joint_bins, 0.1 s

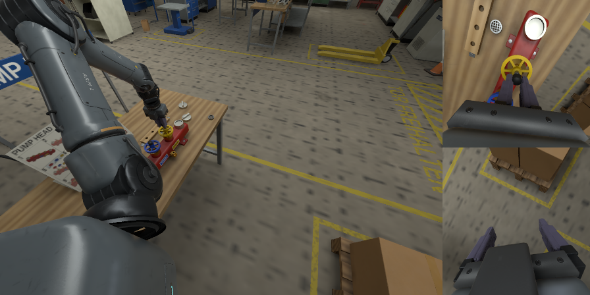R joints -29 18 -14 131 6 -72 17, 348 -219 848, 48 0 -88, 0 -100 0, 94. L joints 24 134 -90 101 -25 26 -36, 43 741 1020, 3 6 -100, 92 -39 0, 19. Torso joints 467. Base. Head 75 52. Camera 180 73 1594, 16 60 -78, 96 -26 0

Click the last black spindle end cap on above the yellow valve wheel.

128 128 128 128 128 128 128 255 122 124 132 121 123 139 127 0 128 128 128 128 128 128
